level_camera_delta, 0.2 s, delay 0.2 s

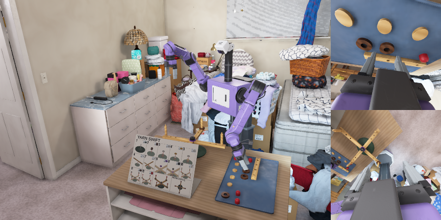R 18 432 1903, 0 100 0, -52 0 86, 94. L 455 920 1414, 41 89 -19, 41 0 91, 55. Base. Camera 1770, -2 34 94, 100 6 0

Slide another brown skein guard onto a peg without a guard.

R500500500 L500517500500501500500 B500500500
